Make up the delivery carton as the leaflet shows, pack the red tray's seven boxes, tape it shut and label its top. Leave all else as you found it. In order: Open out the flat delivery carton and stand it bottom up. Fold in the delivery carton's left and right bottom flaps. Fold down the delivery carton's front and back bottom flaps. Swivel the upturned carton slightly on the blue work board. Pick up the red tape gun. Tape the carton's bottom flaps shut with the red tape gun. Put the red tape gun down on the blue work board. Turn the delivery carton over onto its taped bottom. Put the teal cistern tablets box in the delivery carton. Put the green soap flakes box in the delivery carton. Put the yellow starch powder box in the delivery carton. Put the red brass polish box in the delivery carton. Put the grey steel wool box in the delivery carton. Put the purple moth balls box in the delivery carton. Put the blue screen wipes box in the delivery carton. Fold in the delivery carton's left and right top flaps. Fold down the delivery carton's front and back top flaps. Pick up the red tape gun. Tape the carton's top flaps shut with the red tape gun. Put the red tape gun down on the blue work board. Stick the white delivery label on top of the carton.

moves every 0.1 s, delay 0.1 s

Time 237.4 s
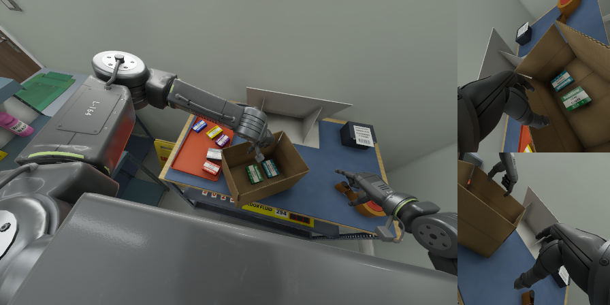C560 R588617288493597525476474594062t512489603i513589603m505537562r492534555l482533550e603585182 L525619328479598506416485448035t513494605i513428606m505463561r492466555l482467550e441553324 E512560

L472494544497465497500m500500501r500500501l500500501
L469512547498463496500r500500501l500500501
L467521548501463496500
L464530548504463496500
L461537548507464496500
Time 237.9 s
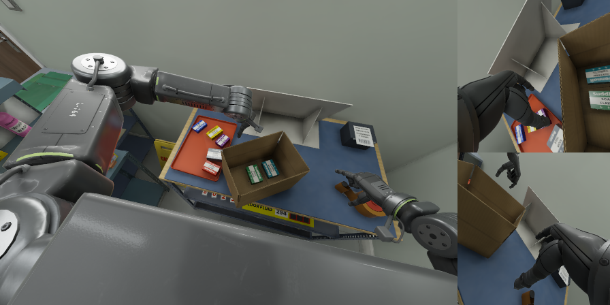C560 R588617288493597525476474594062t512489603i513589603m505537562r492534555l482533550e603586181 L511623348486599493456488411041t513498605i513424606m505464562r492466556l482467550e433557323 E512560

L460539546509464496500t499500500e493524495
L460538543509464497500e497524495
L462532538508463497500e502521496
L465525533506462497500e506514498
L467518529504462497500e514501503
